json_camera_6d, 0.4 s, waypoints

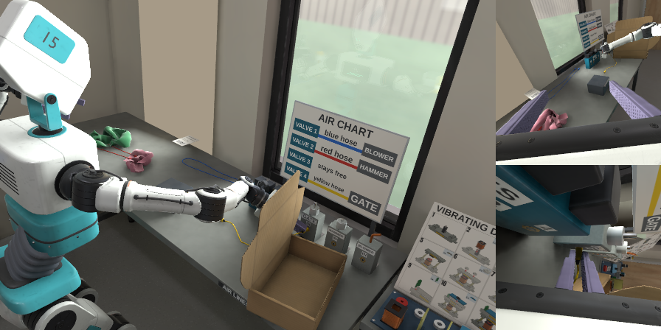R 192 228 1353, 81 59 7, 46 -55 -69, 13. L -670 -217 1453, 92 34 18, -2 50 -86, 128. Base. Camera 1669, 8 -88 -47
{"right": {"position": [0.192, 0.228, 1.353], "rotation": [0.366, -0.592, 0.718, 0.464, -0.553, -0.692], "gripper": 0.013}, "left": {"position": [-0.670, -0.217, 1.453], "rotation": [0.383, -0.795, -0.471, -0.020, 0.502, -0.864], "gripper": 0.128}, "base": [0.000, 0.000, 0.000]}

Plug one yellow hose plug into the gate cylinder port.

{"right": {"position": [0.192, 0.228, 1.353], "rotation": [0.368, -0.589, 0.720, 0.465, -0.553, -0.691], "gripper": 0.027}, "left": {"position": [-0.673, -0.182, 1.472], "rotation": [0.382, -0.795, -0.471, -0.020, 0.502, -0.864], "gripper": 0.088}, "base": [0.000, 0.000, -0.001]}
